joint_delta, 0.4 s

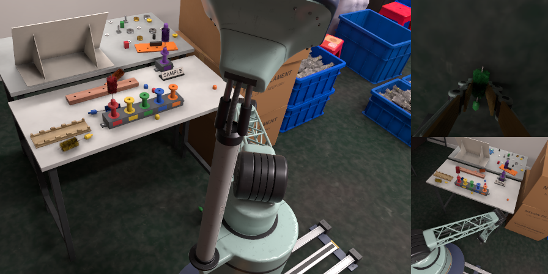R joints 38 107 92 162 35 -19, 525 -315 40, 31 -2 -95, 6 100 0, 34. Torso joints 23. Base. Camera -435 635 1858, 56 -49 -67, -57 -81 11

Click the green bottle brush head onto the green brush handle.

R500500499500499500495 B500500500
